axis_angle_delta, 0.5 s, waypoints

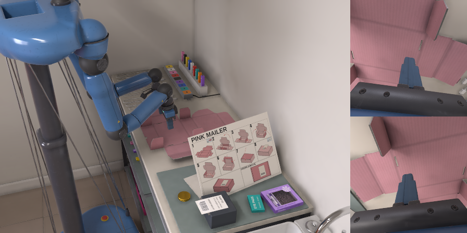R 458 -71 102, 11 3 -99, 14 99 5, 0. L 480 88 100, 10 -6 -99, 13 99 -4, 0. Base. Camera -220 -1601 1238, 35 76 -54, 90 -43 -2

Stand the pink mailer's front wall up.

right position: -7.5 1.0 0.4; rotation: -0.55 -0.83 0.00 1.5; gripper: 0.0
left position: -7.6 1.0 0.5; rotation: 0.24 -0.97 -0.06 1.0
base: 0.0 0.0 0.0
